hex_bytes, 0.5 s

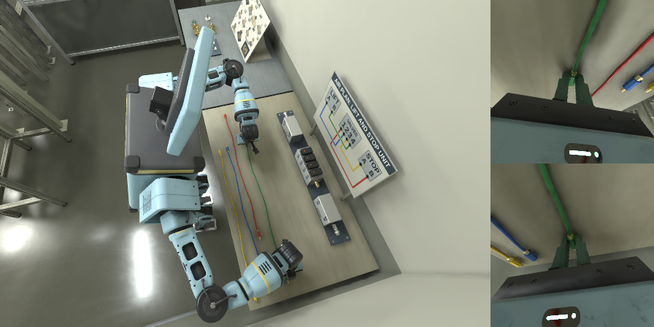R 189 1066 -22, 7 94 -34, 97 2 26, 14. L 15 1067 643, -8 95 31, -97 0 -26, 14. Base. Camera 1084, 1 90 43, 100 -1 0

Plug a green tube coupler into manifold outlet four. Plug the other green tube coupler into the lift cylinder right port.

82A88A6F87838086D2FFE7BA781711891806922FFE800800800
